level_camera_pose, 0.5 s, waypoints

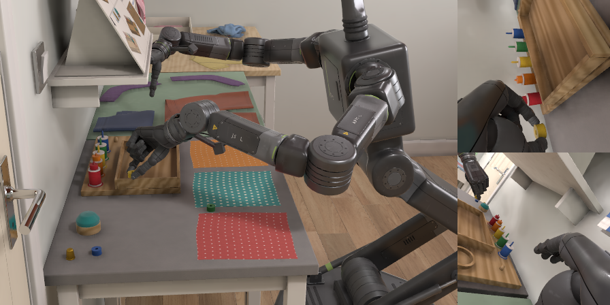R -255 569 1926, -22 82 -53, -32 -57 -76, 96, tips 15 -12 123, 21 106 124, 4 106 125, -13 107 122, -28 104 102. L -218 616 1398, -64 71 -30, 42 0 -91, 7, tips 15 -31 124, 15 -62 125, 7 -44 67, -10 -41 60, -21 -40 54. Base. Camera 1478, 0 38 93, 100 0 0
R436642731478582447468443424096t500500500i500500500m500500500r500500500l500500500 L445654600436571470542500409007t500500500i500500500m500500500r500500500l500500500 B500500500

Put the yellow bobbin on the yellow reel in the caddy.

R436642732 L427651639433571479530500405000t500496499i501505498r500499499l501500500
